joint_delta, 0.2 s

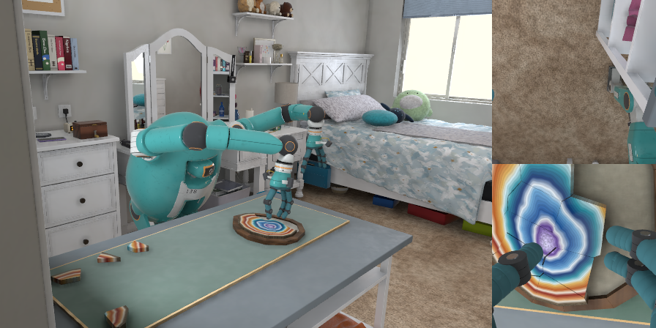R joints 132 35 -96 63 -76 91 144, 611 -60 63, 1 -20 -98, 0 98 -20, 50, tips 0 -34 145, 12 33 147, -12 32 147. L joints 58 106 -16 112 -73 95 -57, 428 406 110, 0 0 -100, 0 -100 0, 126, tips 0 75 145, 12 -74 147, -12 -74 147. Torso joints 343. Base. Camera 1456 -1085 575, -67 70 -25, 71 70 2

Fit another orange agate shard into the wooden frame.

R511533508526507515465520t500489500i500511500m500512500 L501500500501500501501500 B500500500
